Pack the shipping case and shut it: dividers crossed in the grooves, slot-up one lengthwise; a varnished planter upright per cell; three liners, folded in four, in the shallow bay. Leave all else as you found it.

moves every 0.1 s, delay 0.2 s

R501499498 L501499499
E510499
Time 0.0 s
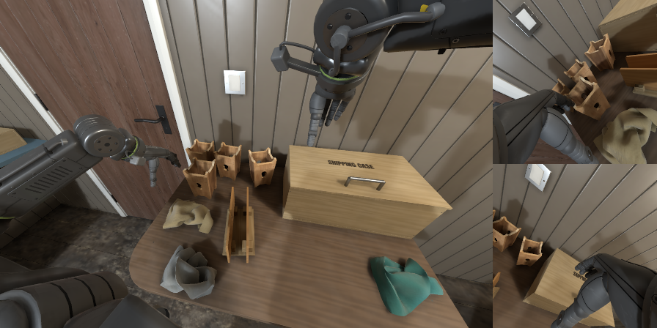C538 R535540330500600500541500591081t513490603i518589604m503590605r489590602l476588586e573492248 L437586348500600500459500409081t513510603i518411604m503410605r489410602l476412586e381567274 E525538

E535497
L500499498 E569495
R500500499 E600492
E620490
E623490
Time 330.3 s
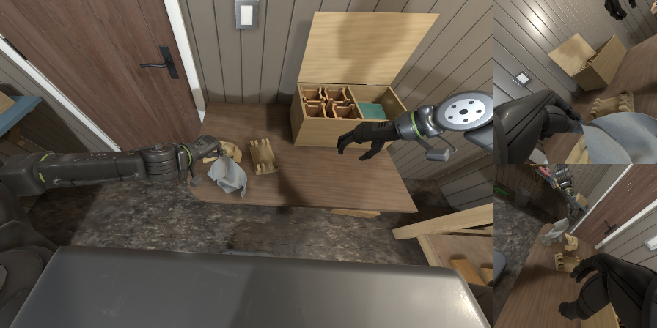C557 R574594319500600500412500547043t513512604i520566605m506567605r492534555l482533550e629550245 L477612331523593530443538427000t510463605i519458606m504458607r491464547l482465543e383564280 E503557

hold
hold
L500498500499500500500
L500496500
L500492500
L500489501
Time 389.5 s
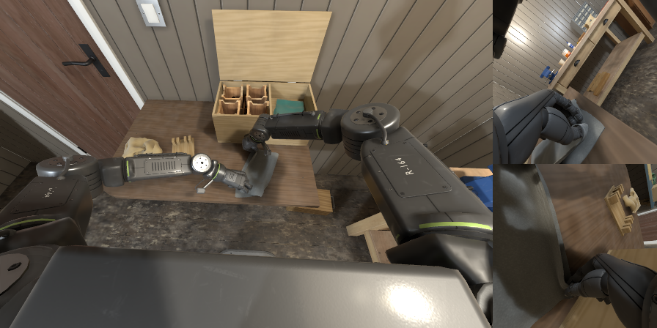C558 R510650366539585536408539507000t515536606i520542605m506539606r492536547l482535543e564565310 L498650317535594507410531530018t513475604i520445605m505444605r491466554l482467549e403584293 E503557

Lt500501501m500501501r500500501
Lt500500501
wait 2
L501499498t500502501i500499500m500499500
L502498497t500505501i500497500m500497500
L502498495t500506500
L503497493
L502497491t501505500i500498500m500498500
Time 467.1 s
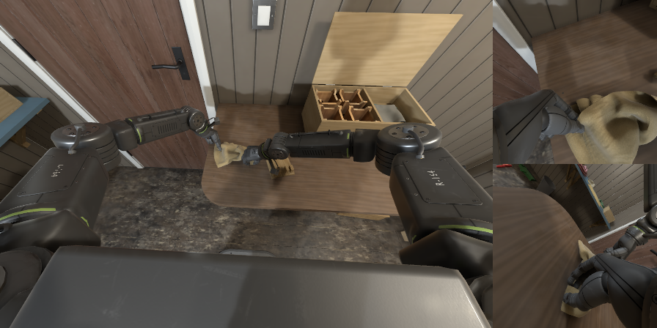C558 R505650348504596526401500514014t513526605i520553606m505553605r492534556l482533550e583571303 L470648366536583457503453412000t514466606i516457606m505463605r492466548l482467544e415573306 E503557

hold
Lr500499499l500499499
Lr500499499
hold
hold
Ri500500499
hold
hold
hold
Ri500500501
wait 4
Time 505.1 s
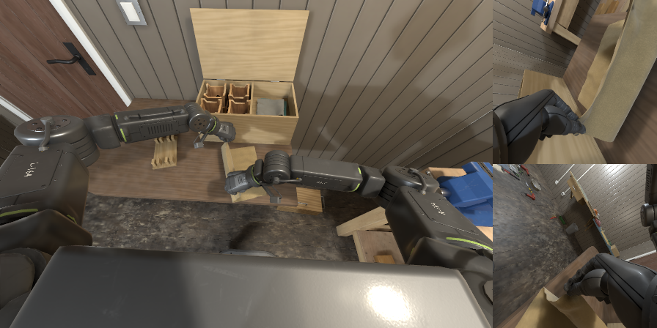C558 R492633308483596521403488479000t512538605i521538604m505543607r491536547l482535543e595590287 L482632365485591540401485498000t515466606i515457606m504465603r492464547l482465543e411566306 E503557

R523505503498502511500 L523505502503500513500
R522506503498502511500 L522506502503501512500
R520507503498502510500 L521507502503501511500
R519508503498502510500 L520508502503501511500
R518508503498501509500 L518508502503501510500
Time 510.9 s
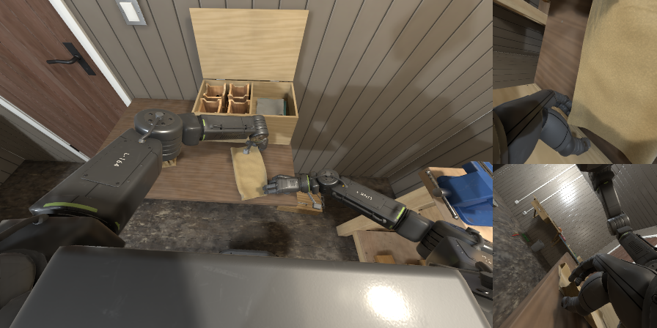C558 R523648314443580516418444487026t513520605i520558606m505559605r492535554l481533548e609598259 L507647369451572550416445497040t513487604i520434605m506434605r492467555l482468550e451571315 E503557

Rr500499501l501500501 L499497499
Rl500500501 L499496499
hold
hold
hold
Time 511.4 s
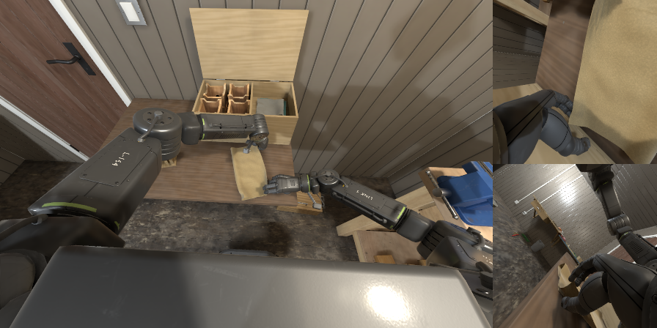C558 R523648314443580516418444487026t513520605i520558606m505559605r492534555l482533550e609598259 L507646369451572550416445497040t513487604i520435605m506434605r492467555l482468550e450571315 E503557

hold
L500498499
R500499500500500499500
L501497499
R500500500500500498500 L501498499
L502497498e502496500
R500500500500500498500 L503497498e505496501
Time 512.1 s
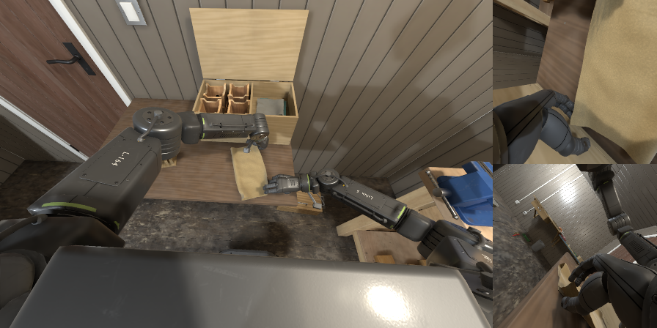C558 R523648314443581516418445488026t513520605i520558606m505559605r492534555l482533550e609597259 L508645369451572550416445497040t513487604i520435605m506434605r492467555l482468550e451571315 E503557

R500499500500500497500 L503496498501501500500
R500499500500499496500 L503496498
R501499500500499496500 L503495498
R501500500500500495500 L504494498
R501500501500500495500 L504493498
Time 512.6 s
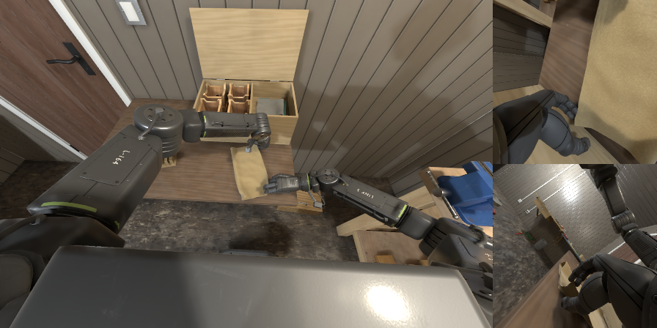C558 R523648314447583515416448487026t513520605i520558606m505558605r492534555l482533550e610596260 L509644369452571551416445498040t513487604i520435605m506434605r492467555l482468550e452569315 E503557

R501499501500500494500 L503493498
R501499501500499494500 L502492497
R501499502500499493500 L501492497
R501500501500499492500 L500491497
R502500502500500492500 L499491497
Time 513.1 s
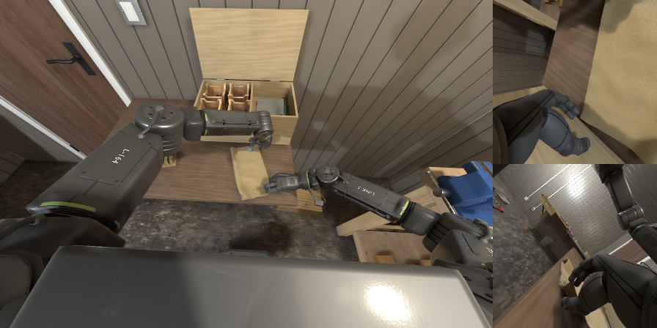C558 R524648315453587515412455487026t513520605i520558606m505558605r492534555l482533550e611593263 L511641368452571551416445498040t513487604i520435605m506434605r492467555l482468550e452567316 E503557

R502500501500500491500 L499491497
R501500501500500491500 L499491497
R501500501500499490500 L499491497
R500501501499499490500 L499491497
R500501501499499489500 L499491497
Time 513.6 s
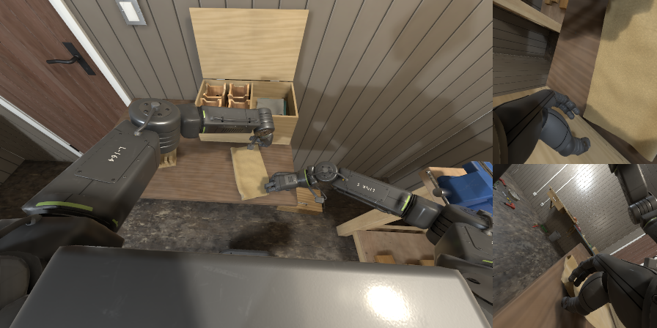C558 R526649316465592515407466486026t513520605i520558606m505558605r492534555l482533550e612590266 L511638368452571551416445498040t513487604i520435605m506434605r492467555l482468550e451566316 E503557

R500501500499499489500e498489514 L499491497
R501500500499499490500 L499491497
R500500500500499490500 L499491497
R499500500499500491500 L499491497
R499500500499500491500 L499491497
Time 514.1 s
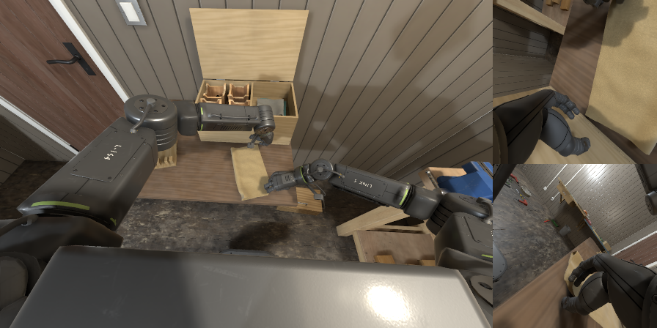C558 R527650316480597513403482485026t513520605i520558606m505558605r492534555l482533550e611586271 L511634367452571551416445498040t513487604i520435605m506434605r492467555l482468550e450564316 E503557

R499500500499500492500 L499491497
R499500500500500493500 L499491497
R498500500500500493500 L499491497
R498500500499500494500 L499492497
R498500500499500494500 L499492497
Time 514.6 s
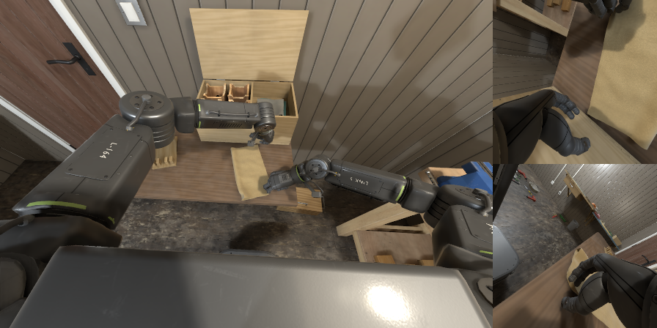C558 R527650316489599512401491485026t513520605i520558606m505558605r492534555l482533550e610584275 L511631366452571551416445498040t513487604i520435605m506434605r492467555l482468550e449562317 E503557

R498500499499500495500 L499493497
R498500499500500495500 L499493498
R498500499500500496500 L499494498
R498500499499500496500 L499495498
L499495498
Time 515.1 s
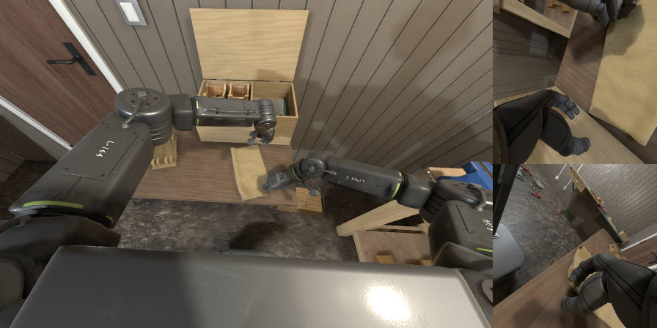C558 R527650316497599511401498486026t513520605i520558606m505558605r492534555l482533550e608584277 L511628365452571551416445498040t513487604i520435605m506434605r492467555l482468550e448560317 E503557

R499499499500500498500
R499499499500499498500 L499497498
L499498498
L499498498
hold
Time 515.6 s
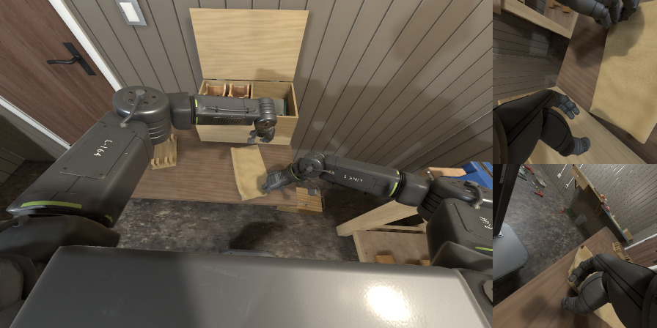C558 R527650316500599510401502485026t513520605i520558606m505558605r492534555l482533550e607584278 L511627365452571551416445498040t513487604i520435605m506434605r492467555l482468550e448560317 E503557

hold
L499499499
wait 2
R499497499 L498499499500499499500
R500493500 L498498498499498499500
R501488500 L498498497499497499500
R502486500 L498497497499496498500i500499500m500499500
R504484500 L497497496499495497500
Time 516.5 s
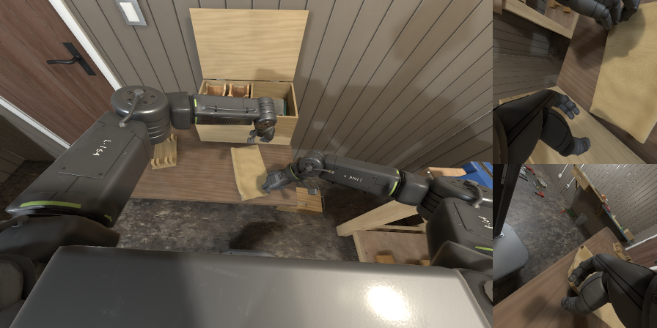C558 R527649317500599510401502485026t513520605i520558606m505558605r492534555l482533550e608583278 L511627365451572549416446497040t513487604i520435605m506434605r492467555l482468550e447560317 E503557

R505484500 L496496495498493497500t500501500
R507483500500501500500 L496495493497491496500
R510482500500501501500 L496494492497490495500t500502500i500499500m500499500
R515480499499501502500 L495493492497488494500
R519477499499501503500 L494493491496486494500i500498500m500498500
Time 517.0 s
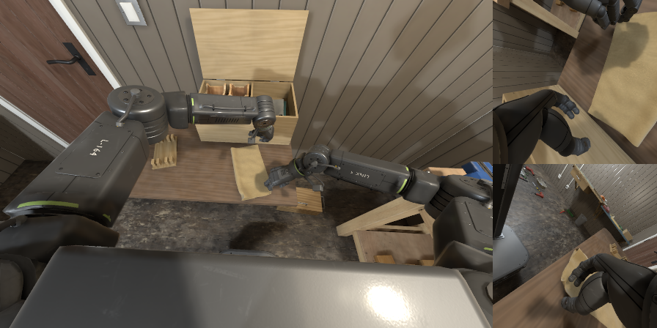C558 R529643317500599510401502485026t513520605i520558606m505558605r492534555l482533550e611580277 L510626363450575543414449490041t513488604i520434605m506433605r492467555l482468550e445559317 E503557

R523474500499501504500 L493492490496484493500e491496500
R527471500499501504500 L493491489495483492500t500502500
R531469501499501505500 L493491489495483492500
R533467500499501505500 L493492488495483492500i500498500m500499500
R533465500498502505500 L493493489495482492500
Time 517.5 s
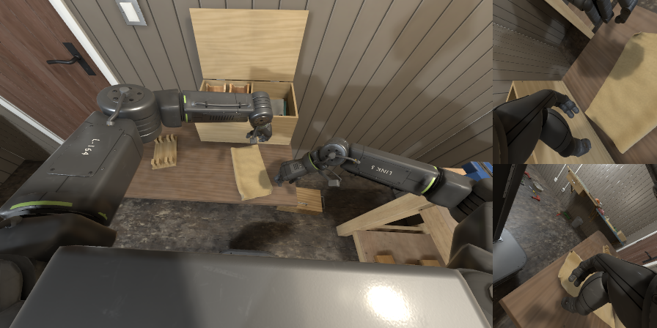C558 R539632317495599509401496487026t513520605i520558606m505558605r492534555l482533550e618573270 L507623358451583526414458473046t513490604i520432605m506432605r492467555l482468550e440558317 E503557

R533465500498502505500 L493494489495482492500t500502500m500498500
R533465500498502505500 L493495489495482492500
R534466500499501505500 L493497489495482492500i500499500m500498500
R533466500499501505500 L495498490498482492500
R531468500499501505500 L495499491500482492500t500501500i500498500
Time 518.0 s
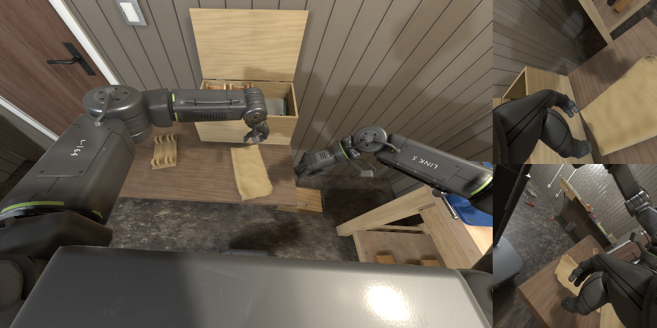C558 R553617318487599507401488490026t513520605i520558606m505558605r492534555l482533550e624565260 L505621353457590508418465454049t513492604i520430605m506430605r492467555l482468550e435559316 E503557

R527471500498501504500 L496499492502482493500
R524475500499501504500 L496500493503482493500t500501500m500499500
R520479500499501503500 L497501493503481493500e492502498
R517482500499501502500 L497501493503481493500t500501500m500499500e494498499
R512486500499501502500 L497501492504481493500e494497499
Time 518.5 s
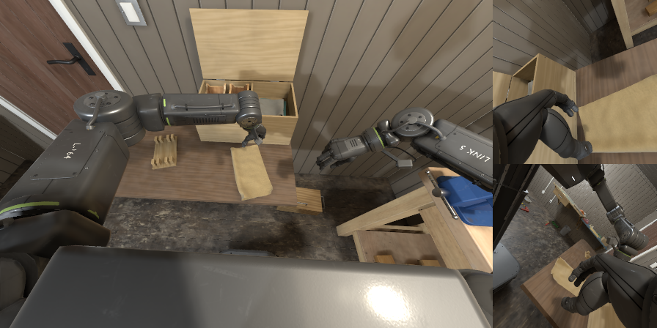C558 R564607318481598506402482491026t513520605i520558606m505558605r492534555l482533550e627560254 L504621350465593500429473435052t513493604i520428605m506428605r492467555l482468550e431561315 E503557

R509489500 L497502492504482493500t500502500i500499500m500499500e497494500
R506493499 L497503492504482493500e497494500
R504495499 L498503493503482493500i500498500m500499500e500491501
L498503493503481493500e501495501
R500498499 L498503492503481493500t500501500m500499500e502495501
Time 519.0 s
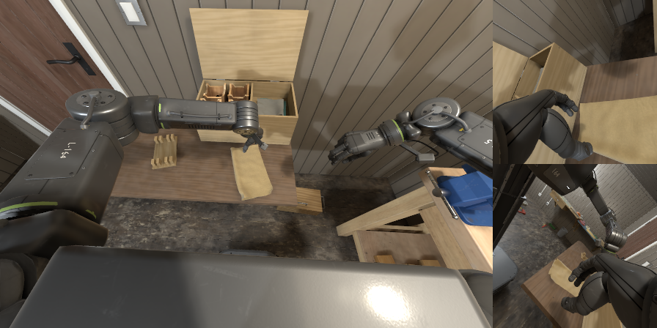C558 R569601318479598506402480492026t513520605i520558606m505558605r492534555l482533550e628558252 L504622347476597497448484416055t513494604i520427605m506427605r492467555l482468550e429558315 E503557

L498504492503481492500e502494501
L497503492503482492500m500498500e502492501
L497504492503482493500e506490502
L497504493503482493500t500501500i500499500e507491502
L498504494504481493500e508492502
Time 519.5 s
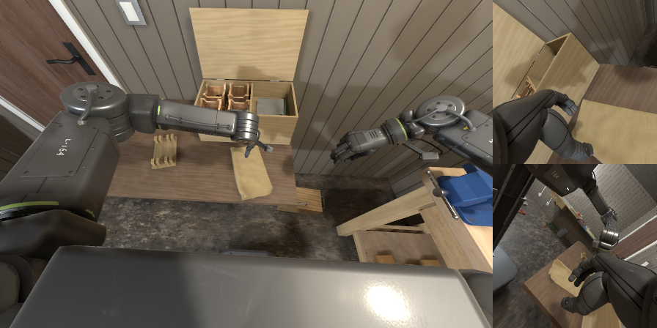C558 R570601318479598506402480492026t513520605i520558606m505558605r492534555l482533550e628558252 L503623345486599496469492405057t513495604i520426605m506426605r492467555l482468550e429555315 E503557

L498505494504481493500t500502500e508493502
L498505494503482493500e512491503
Re500502502 L498507494503482494500e512492502
L499514494502483495500e516497503
L499523493501485497500e521502503
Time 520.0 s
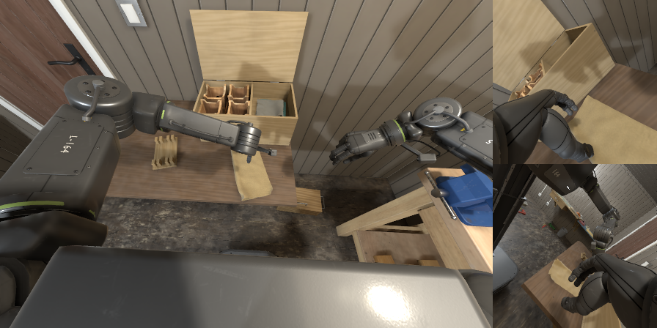C558 R570601318479598506402480492026t513520605i520558606m505558605r492534555l482533550e628558252 L503626342498600499497499400059t513497604i520425605m506425605r492467555l482468550e433552316 E503557

L499530494501487499500e524506503
L499531495500488500500e522512502
L499527497500490500500e517515501
L499524498500493500500e512516500
L499520498
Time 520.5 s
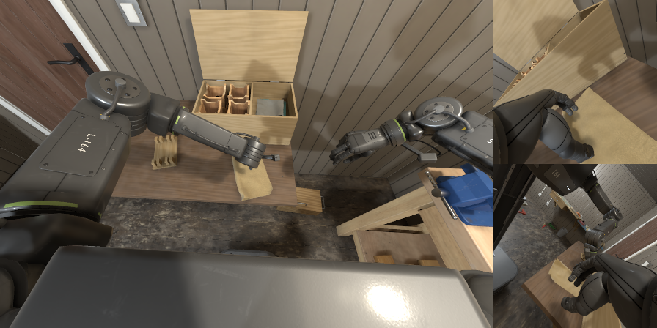C558 R569601318479598506402480492026t513520605i520558606m505558605r492534555l482533550e627558252 L503637341500600499517499401059t513497604i520425605m506425605r492467555l482468550e441555317 E503557

L499518499
L499517498
L499517499
L499517499
L499516499
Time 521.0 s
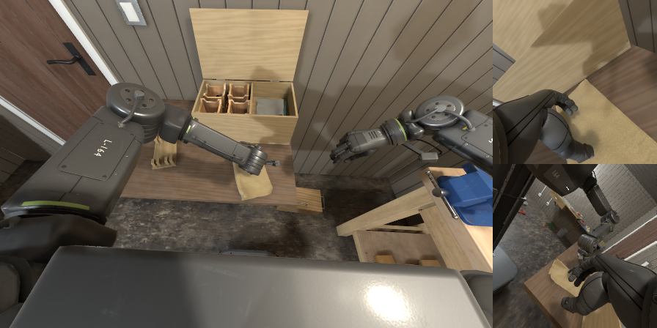C558 R569601318479598506402480492026t513520605i520558606m505558605r492534555l482533550e628558252 L503645340500600500520500402059t513497604i520425605m506425605r492467555l482468550e444560317 E503557

L499514499
L499510499
L499506499
hold
hold
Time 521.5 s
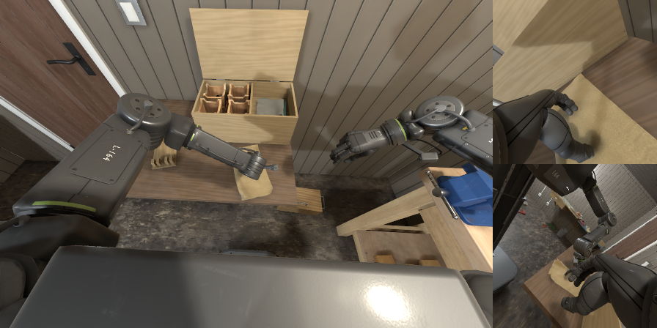C558 R569601318479598506402480492026t513520605i520558606m505558605r492534555l482533550e628558252 L503651340500600500520500402059t513497604i520425605m506425605r492467555l482468550e444565316 E503557

Li500499501m499499501
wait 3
Lt500493500i500503499m500505500
Li500503500
Li500504500m500505500
Lt500495500i500505500m500505500
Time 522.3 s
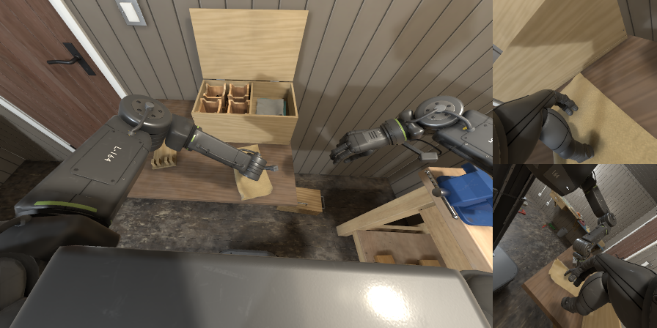C557 R569601318479598506402480492026t513520605i520558606m505558605r492534555l482533550e627558252 L503651341500600500520500402055t513494604i520426605m505426605r492467555l482468550e444565317 E503557

Lt500495500m500505500
Li500505500m500505500
Lt500496500i500505500m500505500
Lt500497500i500505500m500505500
Lt500496500i500505500m500505500
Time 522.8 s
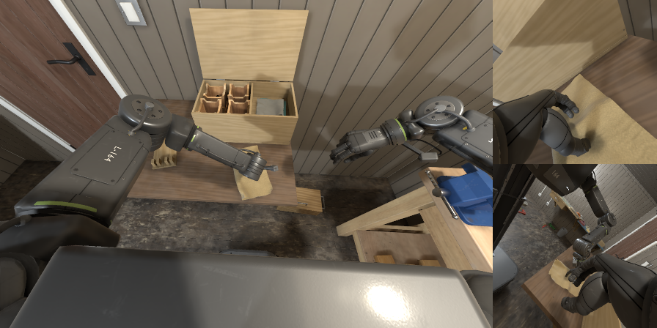C558 R569601318479598506402480492026t513520605i520558606m505558605r492534555l482533550e627558252 L503651340500600500520500402042t513487604i520432605m505432605r492467555l482468550e444565317 E503557

Lt500496500i500505500m500505500
Li500505500m500505500
Lt500497500i500505500m500505500
Lt500497500i500505500m500505500
Lt500496500i500505500m500505500
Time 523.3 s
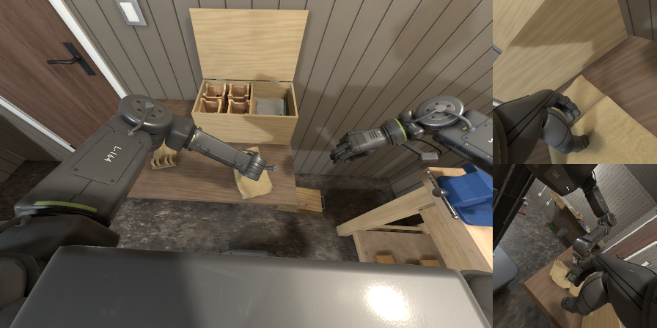C558 R569601318479598506402480492026t513520605i520558606m505558605r492534555l482533550e628558252 L503651340500600500520500402031t513483604i520439605m505439605r492467555l482468550e444565316 E503557

Li500505500m500505500
Lt500496500i500505500m500505500
Lt500496500i500505500m500505500
Lt500496500i500505500m500505500
Lt500496500i500505500m500505500
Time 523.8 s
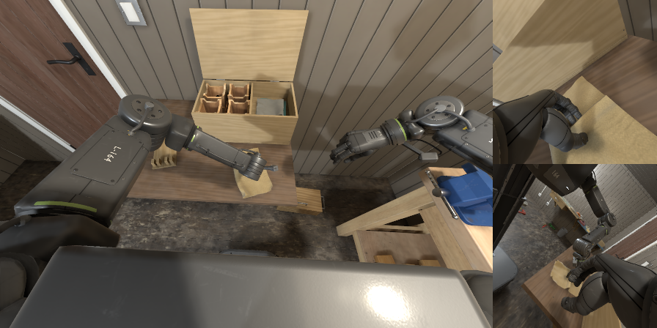C558 R569601318479598506402480492026t513520605i520558606m505558605r492534555l482533550e628558252 L503651340500600500520500402019t513479604i520446605m505447605r492467555l482468550e444565317 E503557

Lt500496500i500505500m500505500
Lt500495500i500506500m500505500
Lt500495500i500506500m500505500
Lt500495500i500506500m500505500
Lt500495500i500506499m500505500
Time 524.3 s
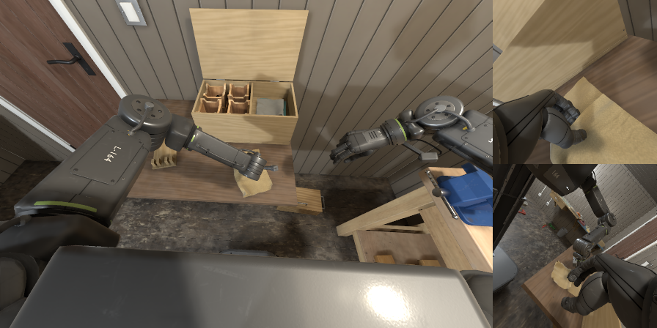C558 R569601318479598506402480492026t513520605i520558606m505558605r492534555l482533550e628558252 L503651340500600500520500402005t513472605i520455606m505454605r492467555l482468550e444565317 E503557

Lt500494500i500506498m500506500
Lt500495499m500504499
Lt501487496i498507497m499505497r500500499l500499499
Lt502479492i496510496m498509495r500500498l500500498
Lt502473489i494512494m498511493r500500497
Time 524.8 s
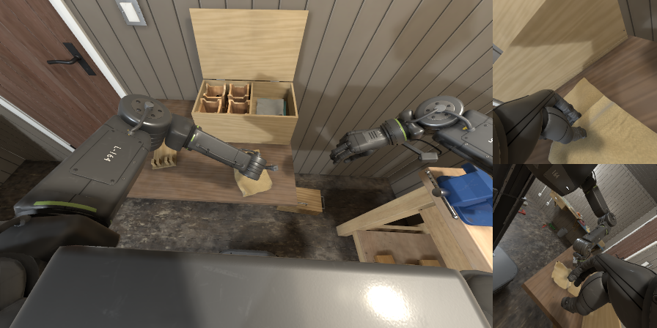C557 R569601318479598506402480492026t513520605i520558606m505558605r492534555l482533550e628558252 L503651341500600500520500402001t513472606i522459605m506458606r492467555l482467550e444565317 E503557

Ll501500498
Li494510495r500500498l501499498
Lr500500498
Lr500500498l500500498
Li494511495r500500498l500500498
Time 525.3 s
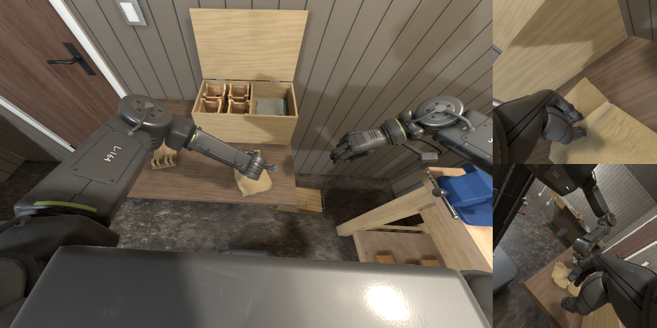C557 R569601318479598506402480492026t513520605i520558606m505558605r492534555l482533550e628558252 L503651340500600500520499402000t513472605i522460605m506459606r492467552l483467547e444565317 E503557

Lr500500498
Lr500500498l500500498
Li496513494r500499498l500499498
hold
hold
Lr499499499l500499499
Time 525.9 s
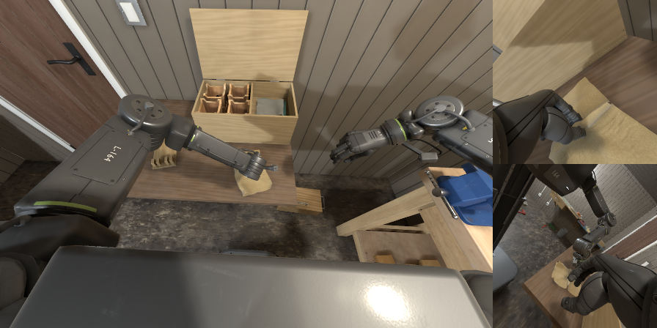C557 R569601318479598506402480492026t513520605i520558606m505558605r492534555l482533550e628558252 L503651340500600500520500402000t513472605i522460605m506459606r492465548l482465543e444565317 E503557

Li494511495
hold
L499499499r500499499
L499497499e503496501
L499494500
L499490499r500499500
L499486499
L499483499
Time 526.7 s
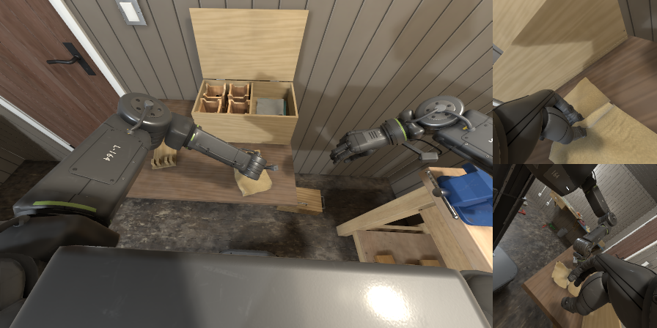C558 R569601318479598506402480492026t513520605i520558606m505558605r492534555l482533550e628557252 L503650340500600500519500402000t513472606i522460605m506459606r492464547l482465542e444563317 E503557

L499480499
L499477499
L500475500
L500474499e497483501
L499474499e498481501
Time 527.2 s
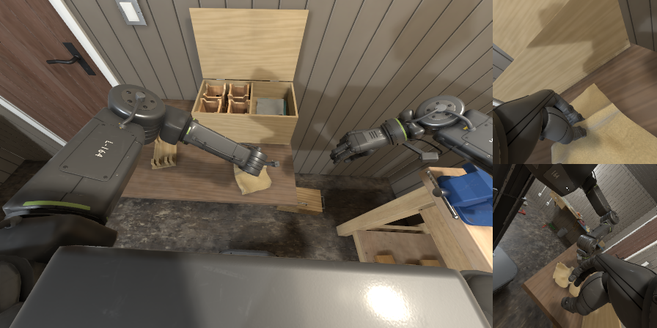C558 R569601318479598506402480492026t513520605i520558606m505558605r492534555l482533550e628557252 L503642340500600500520500402000t513472606i522460605m506459606r492464547l482465542e442558317 E503557

L499474499e499478501
Re500502500 L499474499e502474500
L500474499e504472500
L500474499e502474499
L501474499
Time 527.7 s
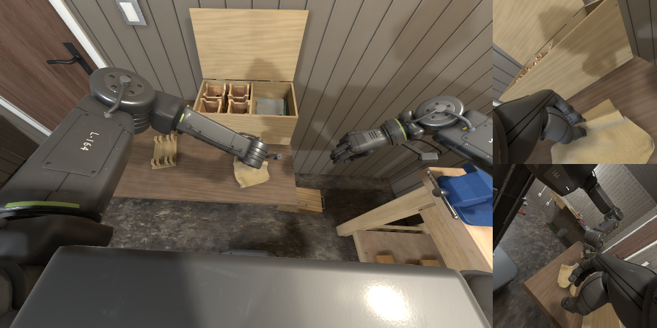C558 R569601318479598506402480492026t513520605i520558606m505558605r492534555l482533550e628557252 L503632340500600500520500402000t513472606i522460605m506459606r492464547l482465542e442548318 E503557

L502475499
L504475500500503500500e504475497
L504476500499506500500e504472496
L505476499499509501500e501475496
L507476499499510500500e498480496
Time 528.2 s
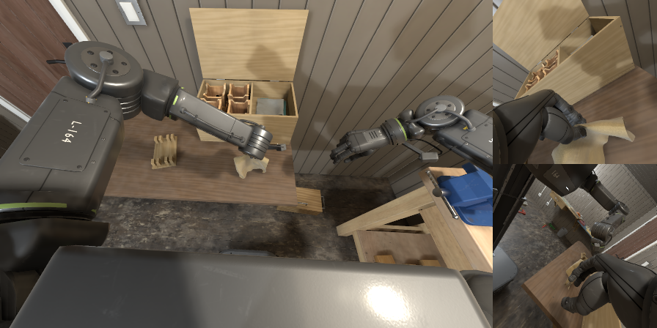C558 R569601318479598506402480492026t513520605i520558606m505558605r492534555l482533550e628557252 L505620340500600500517500401000t513472606i522460605m506459605r492464547l482465542e443538317 E503557

L508476499499511500500
L509478500499511500500
L508479500499511500500
L508481500499510500500
L507483499499508500500
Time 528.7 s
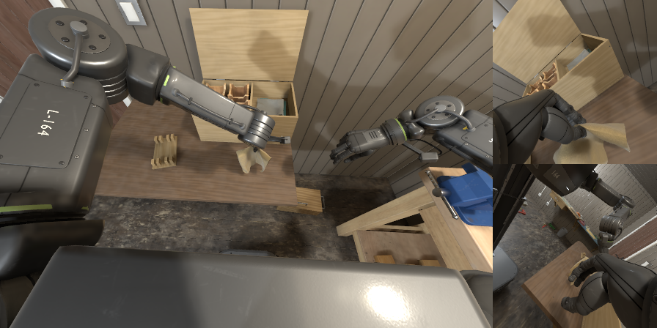C558 R569601318479598506402480492026t513520605i520558606m505558605r492534555l482533550e628558252 L508612341500600498503498400000t513472606i522460605m506459605r492464547l482465542e441531315 E503557

L506486499499507500500
L504488499499506500500
L503490500
L502492500500503499500
L501495499500502499500
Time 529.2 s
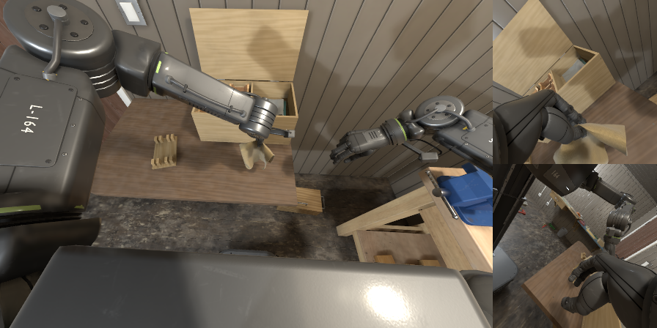C558 R569601318479598506402480492026t513520605i520558606m505558605r492534555l482533550e628558252 L511605341499600497492497400000t513472606i522460605m506459605r492464547l482465542e440528314 E503557

L500497499500502500500
hold
hold
hold
hold
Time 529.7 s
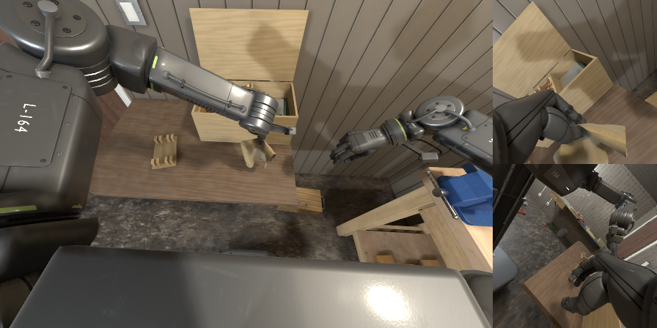C558 R569601318479598506402480492026t513520605i520558606m505558605r492534555l482533550e628558252 L512604341499600497490497401000t513472606i522460605m506459605r492464547l482465542e440528314 E503557

hold
hold
hold
hold
hold
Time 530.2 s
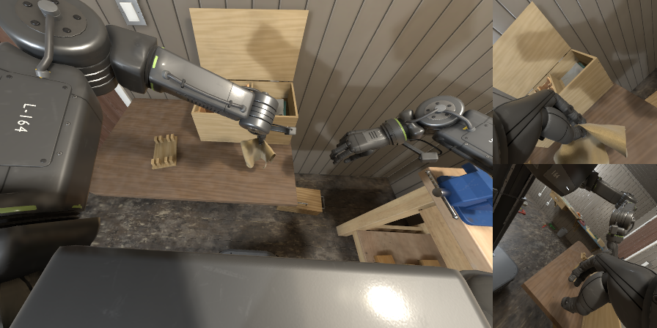C558 R569601318479598506402480492026t513520605i520558606m505558605r492534555l482533550e628558252 L512604341499600497490497401000t513472606i522460605m506459605r492464547l482465542e440528314 E503557

hold
hold
hold
B505499500
B515497500
B527494500
